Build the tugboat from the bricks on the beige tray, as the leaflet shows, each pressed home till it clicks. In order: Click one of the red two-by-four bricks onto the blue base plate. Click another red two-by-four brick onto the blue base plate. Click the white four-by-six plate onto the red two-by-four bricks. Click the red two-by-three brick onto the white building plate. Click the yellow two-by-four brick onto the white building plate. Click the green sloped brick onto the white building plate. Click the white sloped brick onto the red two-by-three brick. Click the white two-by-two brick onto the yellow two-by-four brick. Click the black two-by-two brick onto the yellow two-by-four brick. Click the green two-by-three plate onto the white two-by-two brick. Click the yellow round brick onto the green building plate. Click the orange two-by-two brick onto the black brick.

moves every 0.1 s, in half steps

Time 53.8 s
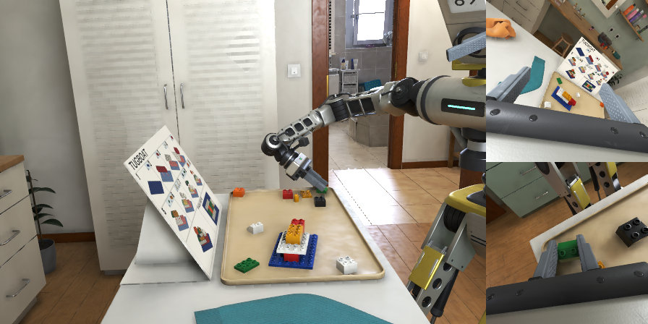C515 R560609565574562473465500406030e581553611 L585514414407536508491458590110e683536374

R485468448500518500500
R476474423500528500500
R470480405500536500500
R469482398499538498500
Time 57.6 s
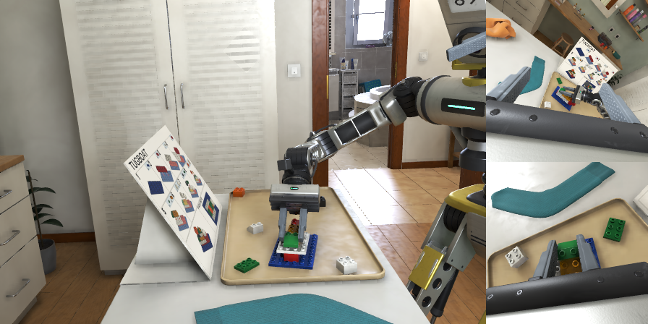C515 R520602457482561423403501524030e556577566 L585514414407536508491458590110e683536374

R500506500
R498506501
R500510500
R500514500
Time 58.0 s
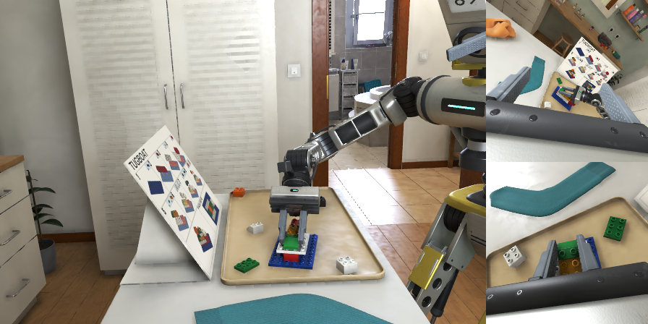C515 R520603457481561423403500524030e557577566 L585514414407536508491458590110e683536374

R501518502503500500500
R501524502504500499500
R501526502
R501524502505500496500
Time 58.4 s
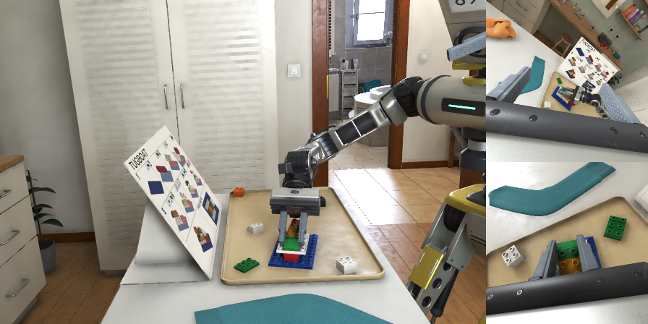C515 R520604457481560423403500524030e557578566 L585514414407536507491458590110e683536374

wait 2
R501516502
R501510502503500498500
R500506500502500499500
R500502500
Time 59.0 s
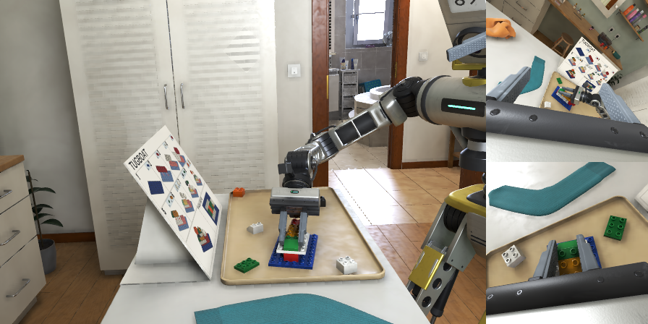C515 R520604457481561423403500524030e557578566 L585514414407536508491458590110e683536374

hold
hold
R500502500502500499516
hold
hold
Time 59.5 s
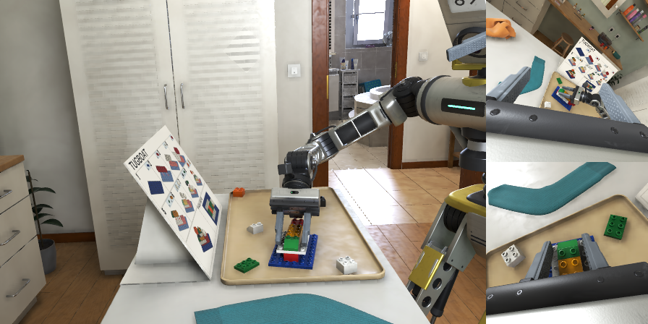C515 R520604457481561423403500524046e557578566 L585514414407536508491458590110e683536374

R500498500
hold
hold
hold
R498482504500498500507
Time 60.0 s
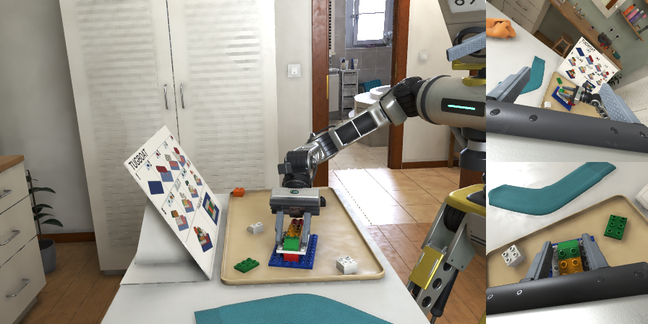C515 R520604457481562423403500524046e557577566 L585514414407536508491458590110e683536374

R496466511500494500500
R488460524500486500500
R482464536500480500500
R478482550500472500500
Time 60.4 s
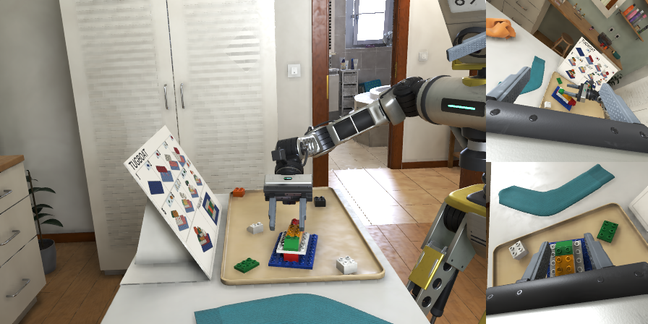C515 R518596462489562422401500515053e555573569 L585514414407536508491457590110e683536374

R474496558500466500500
R472506562500466500500
R473508564500466500500
R473510564500464500500
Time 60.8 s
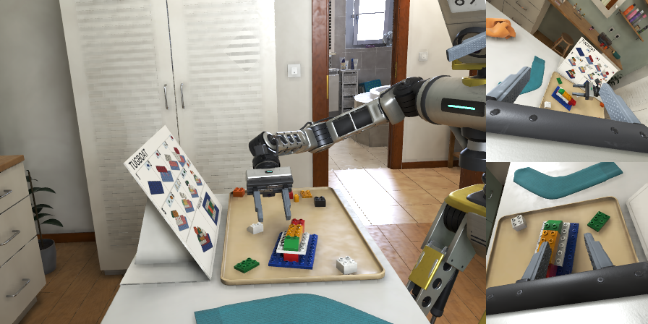C515 R512597475509562422401500489053e555571572 L585514414407536508491458590110e683536374

R472510562500464500500
R472508562500464500500
R472510565500464500500
R474516561500468500500
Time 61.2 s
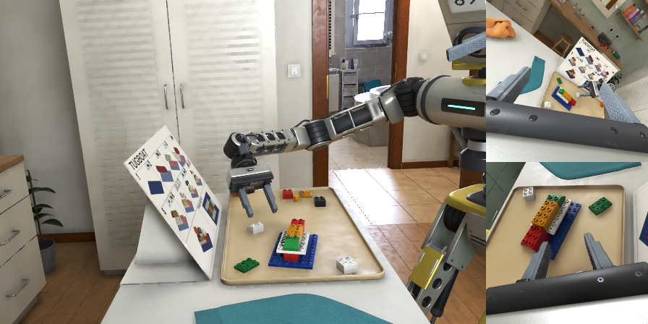C515 R506599490530561427407501462053e552567567 L585514414407536508491458590110e683536374

R477522553501472502500
R485522539501478502500
R489520526501486502500
R493516513501494502500
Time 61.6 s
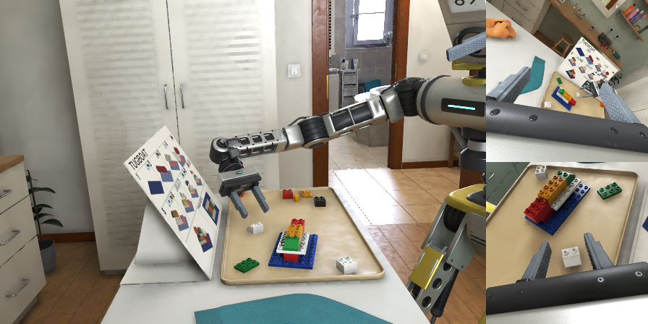C515 R503603499541561433415500448053e548563558 L585514414407536507491458590110e683536374

R498510504
hold
hold
hold
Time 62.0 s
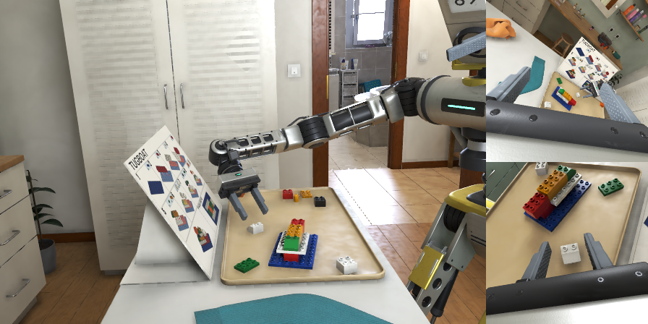C515 R502604499542562433415500447053e548563557 L585514414407536508491458590110e683536374

R500516500502498499500
R500530500
R502532499
R501530502
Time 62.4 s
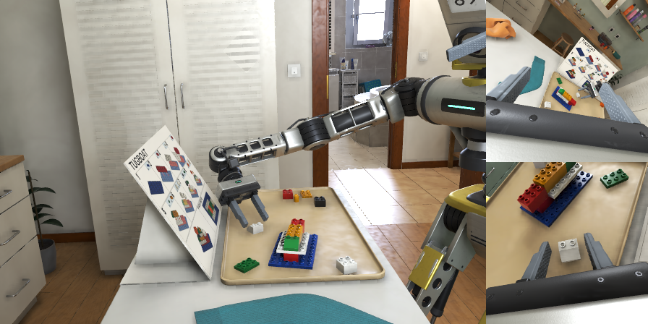C515 R503610499543562434416501446053e548564554 L585514414407536508491458590110e683536374

R500522500
hold
R500502500
hold
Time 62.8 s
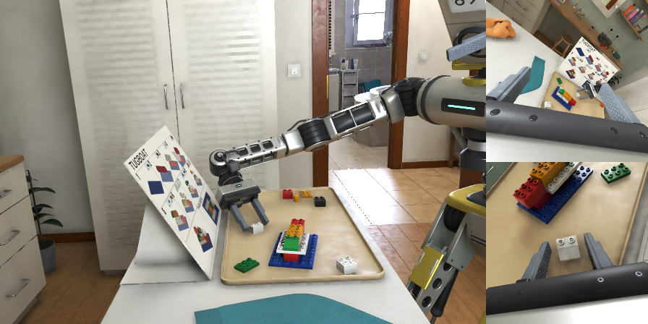C515 R503612499543562434416501446053e548565553 L585514414407536508491458590110e683536374

R500502500
hold
hold
R500498500500500500460
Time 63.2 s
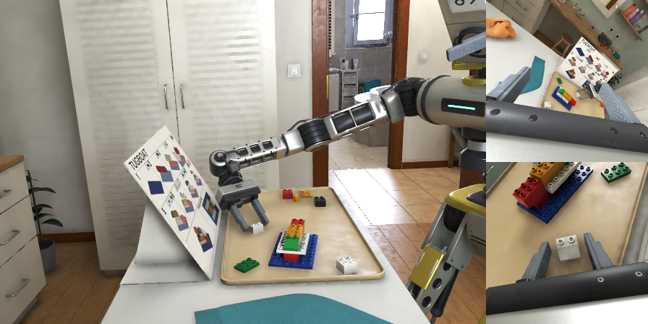C515 R503612499543562434416501446052e548565552 L585514414407536508491458590110e683536374

R500500500500500500460
R500500500500500500463
hold
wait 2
R500490500
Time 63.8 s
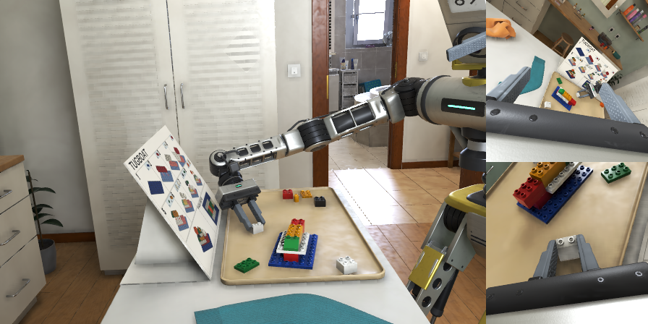C515 R503612499543562434416501446031e548565552 L585514414407536508491458590110e683536374

R503478498500504500500
R511468491500512500500
R520466487500520500500
R531470481498530501500
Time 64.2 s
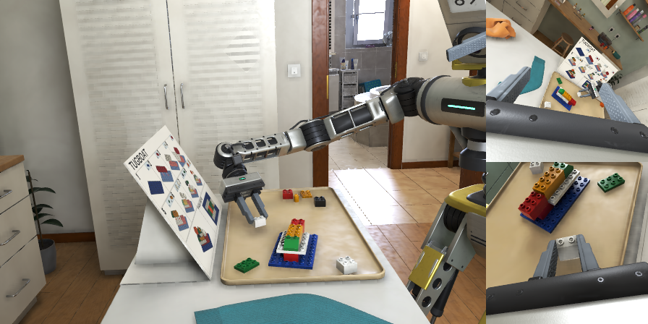C515 R505606497537562431411501453031e551567564 L585514414407536508491458590110e683536374

R539474475497536500500
R543476474499536498500
R542478476499536498500
R542480476500538500500
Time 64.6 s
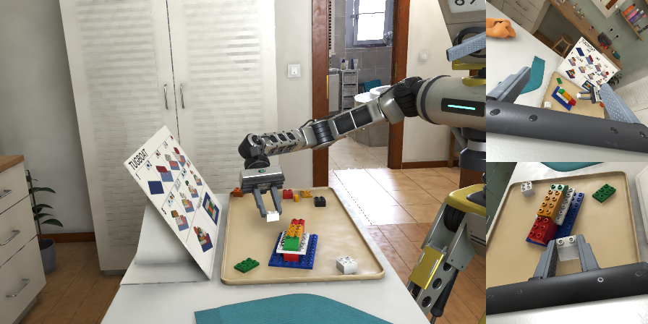C515 R514601492516562423402500480031e559570581 L585514414407536508491457590110e683536374

R540480477500538500500
R540480477500538500500
R540480477500536500500
R537488479499532498500
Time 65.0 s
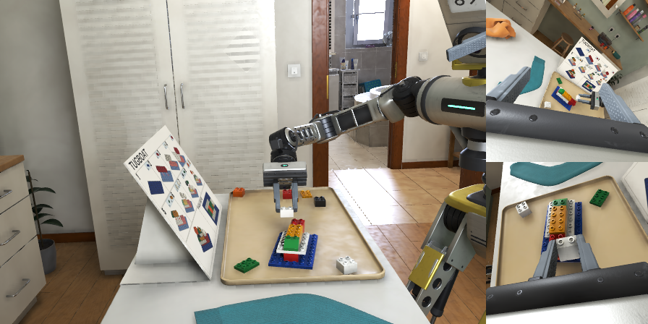C515 R522596487493563422400500509031e564567591 L585514414407536508491457590110e683536374

R531496484499526498500
R520504490499518498500
R511506494497510500500
R504510499500504500500
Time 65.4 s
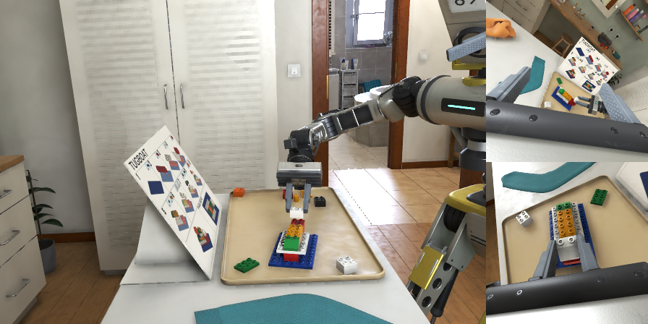C515 R527596484482561423403500523031e566567593 L585514414407536508491458590110e683536374

R500510500
hold
R500502500
hold
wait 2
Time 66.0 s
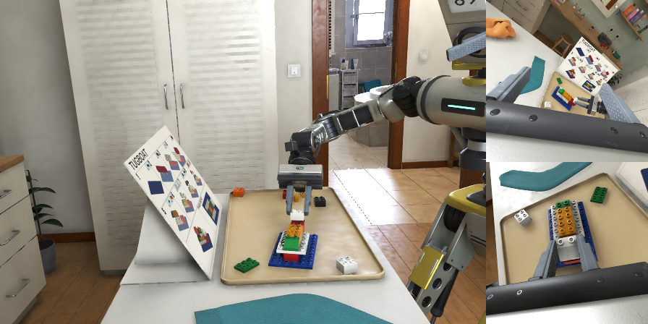C515 R527598484482562424403500523031e566568592 L585514414407536508491458590110e683536374

R500504500
R498506501500502500500
R498508501
R500508500
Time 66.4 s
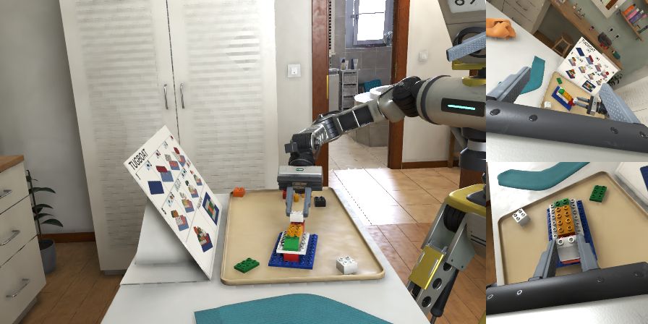C515 R527599484481562424403500524031e566568593 L585514414407536508491458590110e683536374

R500506500
R500506500
R500510500
R500516500503500500500
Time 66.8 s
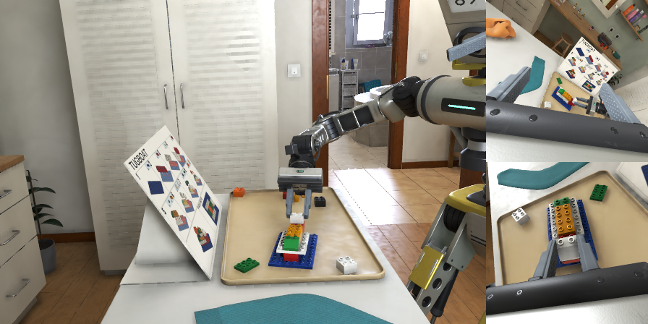C515 R527600484481561423403500524031e566569592 L585514414407536508491458590110e683536374

R500520500
R500522500
R500522500503500498500
R500526500
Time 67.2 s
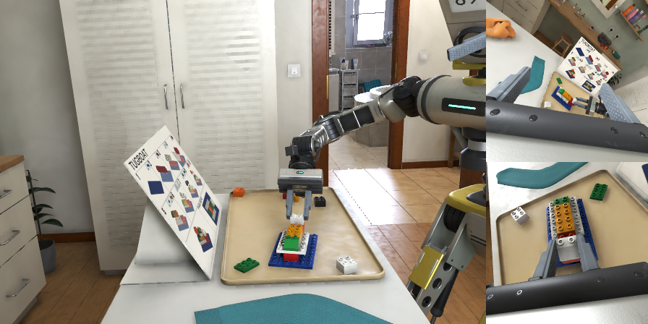C515 R527601484481561423403500524031e566569592 L586514414407536508491458590110e683536374

hold
R500524500
R500518500
R500510500
R500506500503500498500
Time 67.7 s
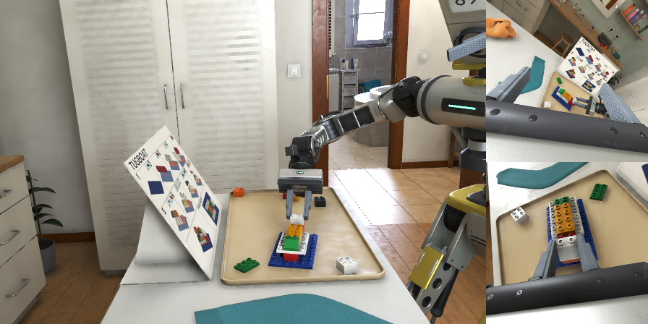C515 R527601484481561423403500524031e566569592 L585514414407536508491458590110e683536374

R500502500502500499500
hold
hold
R500502500502500499516
hold
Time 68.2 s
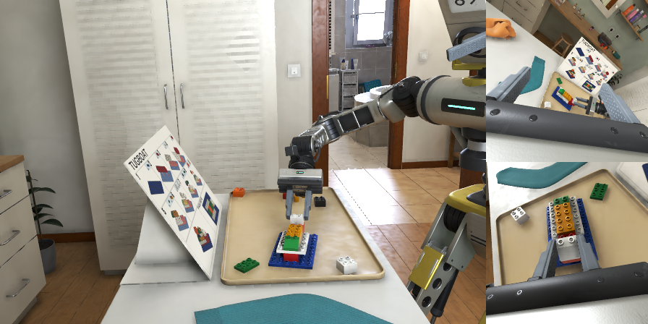C515 R527601484481562424403500524046e566569592 L585514414407536508491458590110e683536374

hold
hold
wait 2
R500482500500500500496
R500462497500502500500
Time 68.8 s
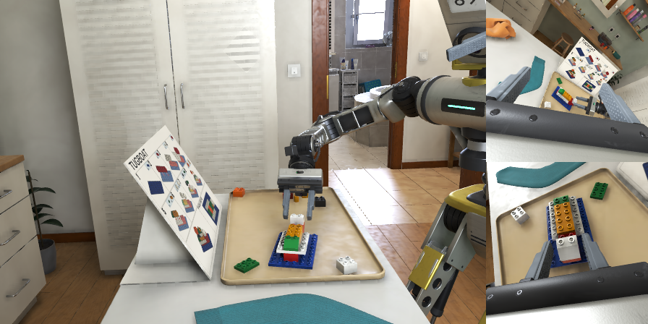C515 R527599484482562424403500524045e566568592 L585514414407536508491458590110e683536374

R504442489500508500500
R510434480500514500500
R515442471503520500500
R516460462503528500500
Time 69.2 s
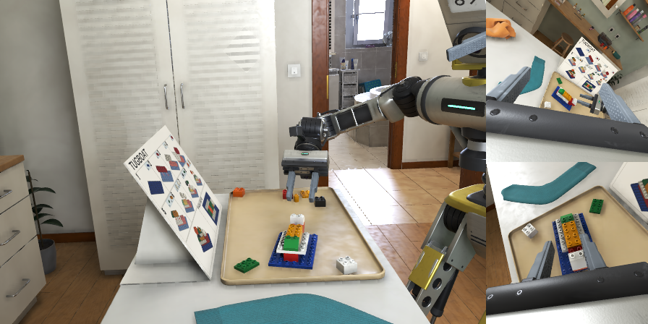C515 R529587480474563427406500533042e562567589 L585514414407536508491458590110e683536374

R519482455502532499500
R523502455502534499500
R523514455502536499500
R523520455502536499500
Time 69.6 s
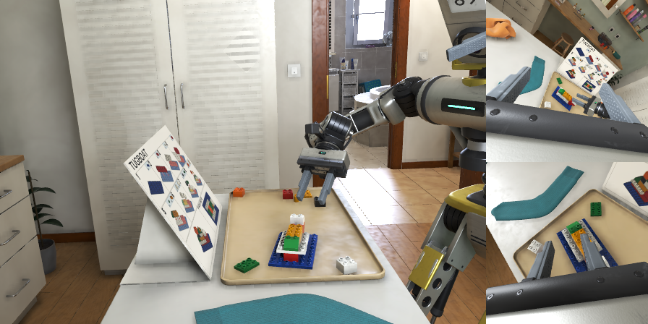C515 R533586470457564436417500556042e558574573 L585514414407536507491458590110e683536374

R523524455500536500500
R523528455500536500500
R525528453502534499500e495514408
R526528455502534499500e472464411
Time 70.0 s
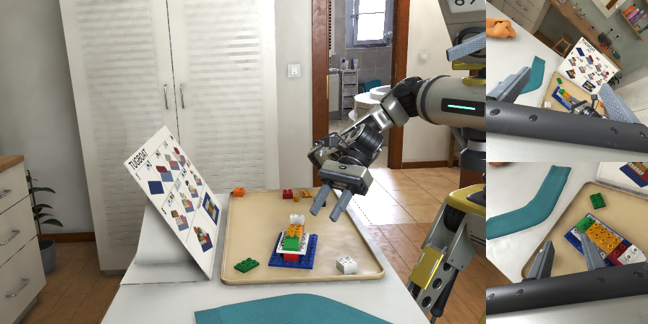C515 R539592460442565451435500576042e557581553 L585514414407536507491458590110e683536374

R524526456502536499500e465440411
R523526457502536499500e481450406
R522532460502532499500e500472412
R522536466500528497500e512486423
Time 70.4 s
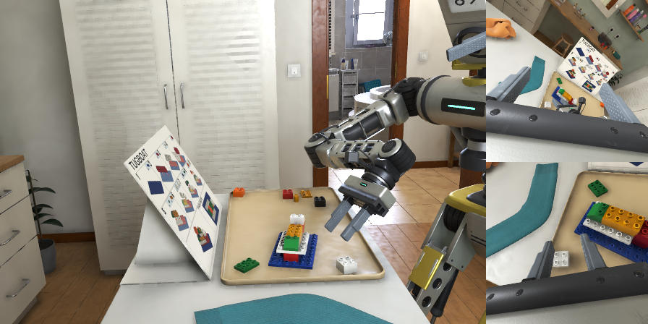C515 R544598450431565468457499591042e552571533 L585514414407536507491458590110e683536374

R518532474499522498500e512490443
R512524483500514500500e506488462
R505516494e499486483
R502510499e495486496
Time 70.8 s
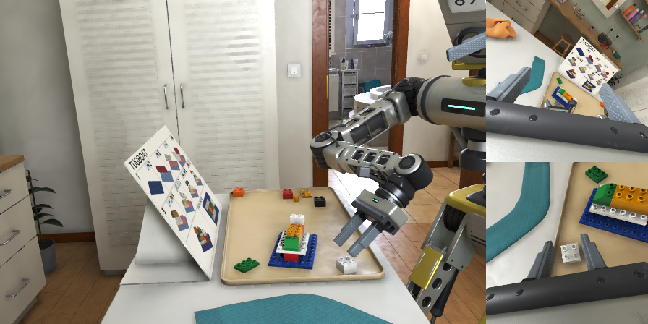C515 R546603446428565476468500595042e554569524 L585514414407536508491458590110e683536374

hold
hold
hold
R498512501499500498500e496492501
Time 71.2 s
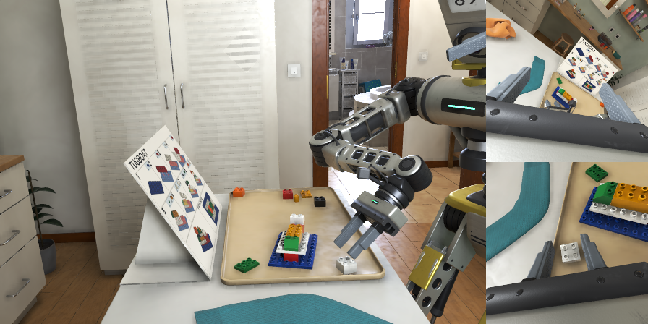C515 R546604446428565476468500595042e553568524 L585514414407536508491458590110e683536374

R498526504e493486500
R498532504e495484496
R501532502e496486495
R502522499e498488494
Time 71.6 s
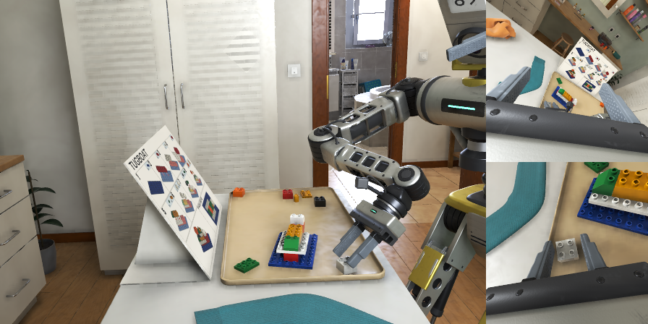C515 R546610447429566476468500595042e552565524 L585514414407536508491458590110e684536374

R500512500e498488494
hold
R500500500
hold
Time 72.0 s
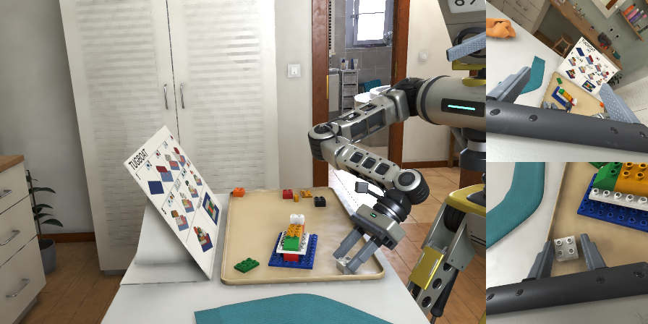C515 R546612447429566476468500595042e552563523 L585514414407536508491458590110e683536374

hold
R500500500500500500460
R500500500500500500460
R500500500500500500465
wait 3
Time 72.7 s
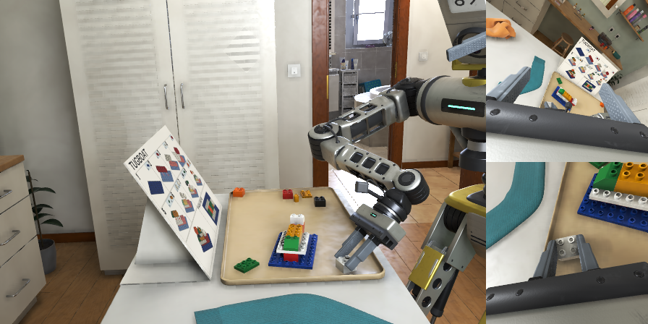C515 R546612447429566476468500595030e552563523 L585514414407536508491458590110e683536374

R498490501e496488501
R497478502500496500500e490472503
R492468509500488500500e481456517
R485464517500482500500e475456539
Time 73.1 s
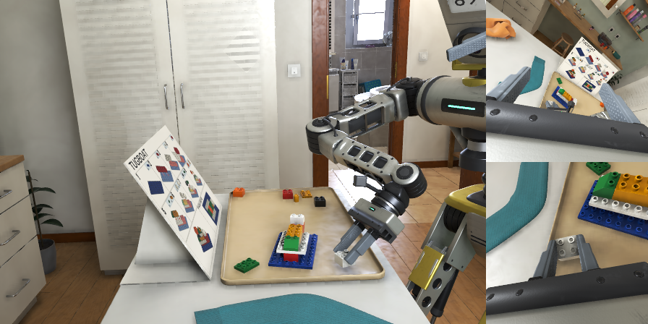C515 R545608448430566473464500593030e549558525 L585514414407536508491457590110e683536374

R475468524502474499500e474460561
R471474528502466499500e474460581
R470476530500464500500
R470476530500464500500
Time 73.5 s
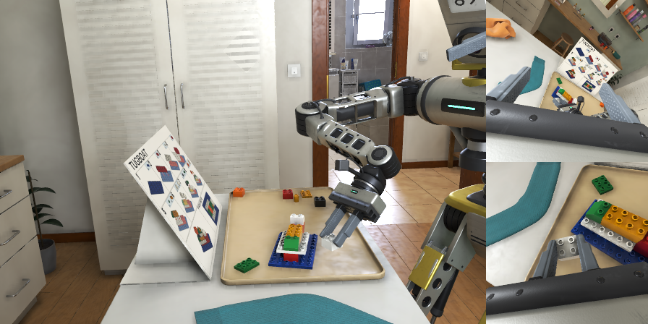C515 R540601454438566457443500582030e544549541 L585514414407536508491457590110e683536374

R470476530500464500500
R473476531499464498500
R474478532499464498500
R472478532500464500500
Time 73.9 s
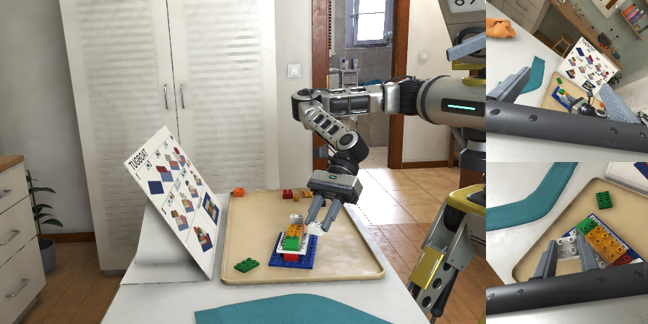C515 R534596461452566442423500564030e545542561 L585514414407536508491457590110e683536374

R472476532500462500500
R474476532500462500500
R476484534500464500500
R476492531500466500500
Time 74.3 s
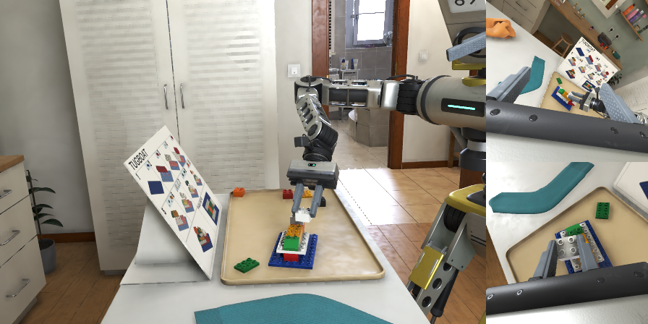C515 R528592468470566431408500540030e549534575 L585514414407536508491457590110e683536374

R477502525500470500500
R482512519500478500500e505484506
R490518510498488501500e501506504
R496520505e499506498
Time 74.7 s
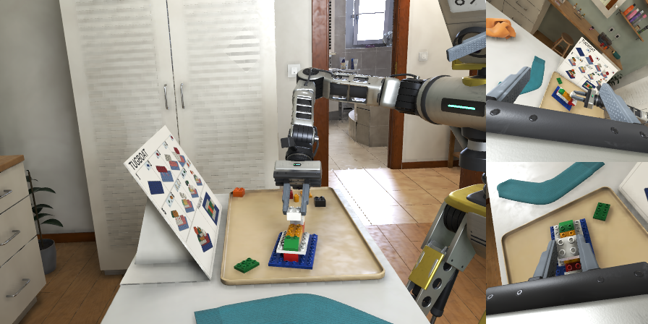C515 R524594473482566427403501524030e550529577 L585514414407536508491458590110e683536374

R501516502e499504498
R500510500e499506498
R500506500
hold
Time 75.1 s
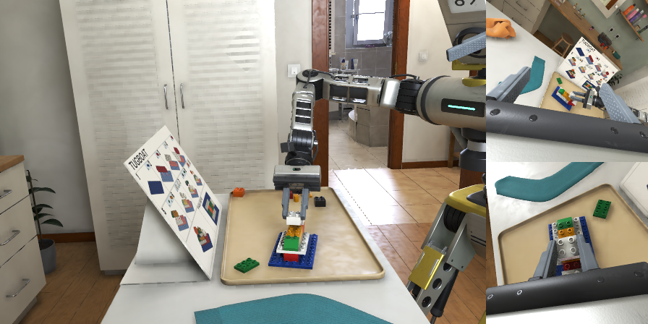C515 R524596473482565427403500524030e550530577 L585514414407536508491458590110e683536374

hold
hold
hold
R502504499
R502508499503500500500
